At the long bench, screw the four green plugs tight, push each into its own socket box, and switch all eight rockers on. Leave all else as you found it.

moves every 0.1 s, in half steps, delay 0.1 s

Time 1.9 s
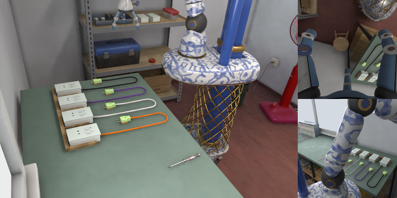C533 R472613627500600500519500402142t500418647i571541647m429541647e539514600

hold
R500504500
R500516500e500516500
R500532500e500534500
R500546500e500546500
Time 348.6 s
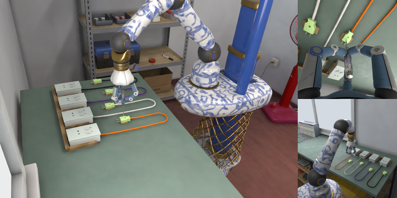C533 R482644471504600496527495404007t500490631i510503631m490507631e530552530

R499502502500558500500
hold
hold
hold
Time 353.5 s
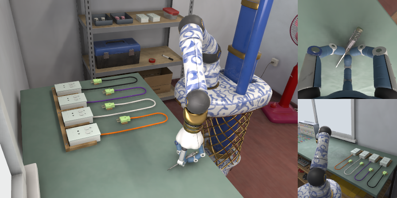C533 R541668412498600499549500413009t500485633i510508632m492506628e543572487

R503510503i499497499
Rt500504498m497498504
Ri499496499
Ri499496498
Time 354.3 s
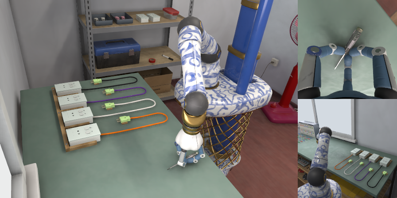C533 R541668413500600500549500413008t500485632i509508632m494506627e542572486

Ri501501500m499501500
R502506501t500498501i502501501m498501501
Rt500497501i503502501m496501502
Rt500494500i508504500m492503503
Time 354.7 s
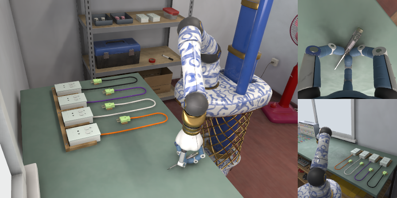C533 R542669413500600500549500413010t500484632i510509632m493506625e542572486

Rt500489500i511505500m485507506
Rt500492500i509503500m484507506
Rm492504504
Rm497501502
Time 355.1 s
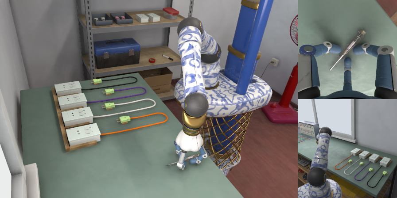C533 R542669413500600500549500413034t500474632i520513632m479513631e543573486

Rt500503499i488492493m512492494
Rt500517490i475485480m526485480
Rt500501501i503501502m498501502
Rt500496503m489506507
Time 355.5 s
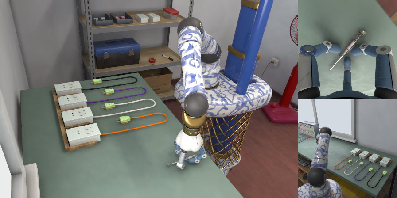C533 R542669413500600500549500413007t500482628i507504623m493504623e542572486

Rt500491505m485509510
Rt500496501m491505504
Rt500499500m497502501
hold
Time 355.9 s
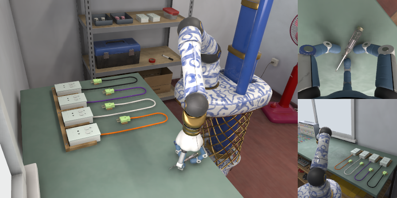C533 R542669413500600500549500413034t500474632i521512632m479512632e542572486

hold
Ri502501500
hold
hold
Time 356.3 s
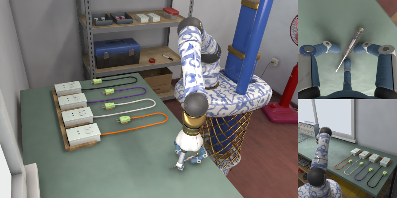C533 R542669413500600500549500413034t500475632i522512632m478513632e542572486

hold
R500442500
R500394500i500500501
R499410502
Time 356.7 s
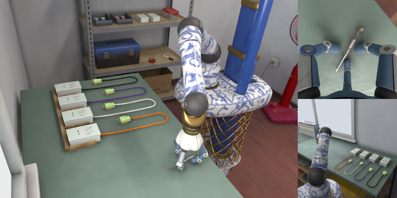C533 R542666413500600501549501413035t500475632i522513632m478513632e543571487

R500468500i499500500
hold
hold
hold
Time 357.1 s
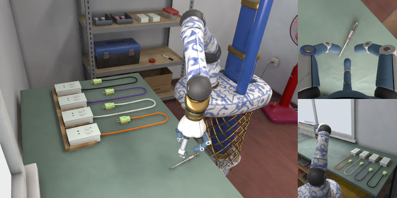C533 R542655413500600500549500413035t500475632i522513633m478513633e544567490

Rt500494506i506503506m494503506
Rt500478513i521512514m479512514
Rt500458515i533519515m467519515
Rt500454508i538522508m462522508
Rt500467500i530517500m470518500
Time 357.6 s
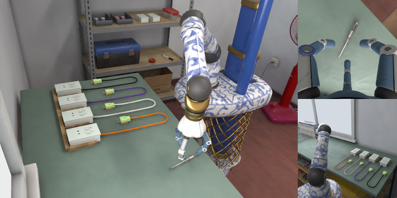C533 R542655413500600500549500413078t500452646i541524646m459523646e544567490

Rt500483498
hold
hold
hold
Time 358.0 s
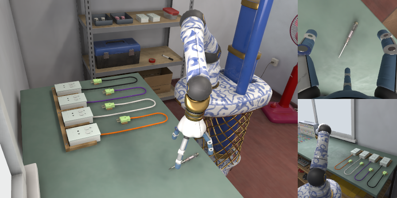C533 R542655413500600500549500413142t500418647i570541647m430541646e544567490

R488494517t500506500i498499500m503498500
R473488535t500512500i493496500m508495500
R453478562t500511499i490494500m510493500
R437472582t500509499i490494500m510494500
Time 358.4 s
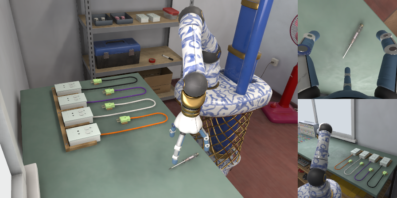C533 R536652420500600500549500413129t500429647i563537647m437536647e542562496

R427470593t500506500i490494500m510494500
R426470595t500505500i490494500m510494500
R426468597t500505500i490494500m510494500
R426468597t500506500i490494500m510494500e491468575
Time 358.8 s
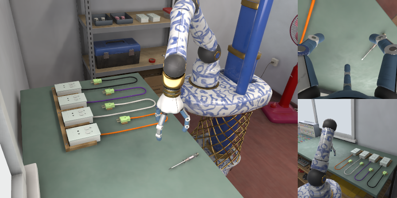C533 R521646439500600500549500413105t500436647i551529647m449529647e540552512

R423468598t500507500i490494500m510494500
R426470597t500508500i490494500m510494500
R426470597t500509500i490494500m510494500
R426470597t500509500i490494500m511494500
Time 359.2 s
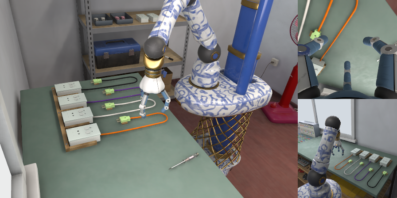C533 R505640460500600500549500413080t500446647i539523647m461522647e539547527

R424468596t500509500i489494500m511494500
R424468596t500510500i489494500m511494500
R426470595t500512500i489494500m510494500
R431472588t500512500i495497500m505497500
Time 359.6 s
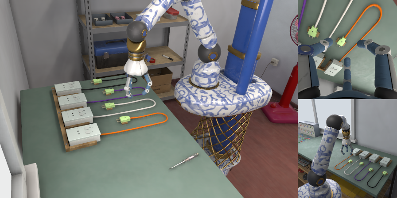C533 R490633480500600500549499413053t500458647i527515647m474515647e540544537

R445478572t500512500i495497500m504498500
R462484548t500512500
R483492524t500511496i483490493m516491493
Rt500502500i499500500m501499500
